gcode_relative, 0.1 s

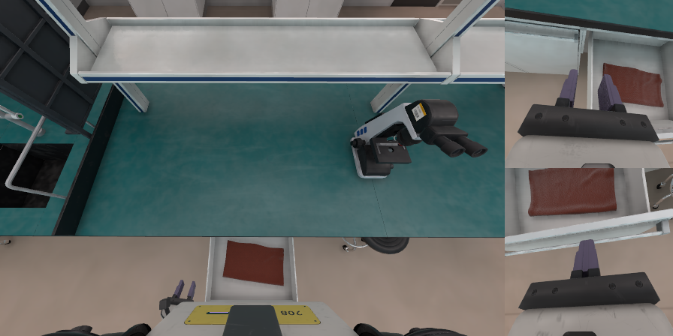R -176 -73 821, 71 0 -71, 0 -100 0, 0. L 25 253 914, 79 -8 -61, -10 -100 0, 36. Base. Head 0 69. Camera 216 0 1691, 36 0 -93, 0 -100 0

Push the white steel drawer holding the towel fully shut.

T1 G91 G1 X-5.9 Y1.8 Z-14.3 A0.0 B-0.4 C0.0 S0.0
T2 G91 G1 X6.7 Y12.0 Z2.9 A0.0 B-0.5 C-1.0 S36.0
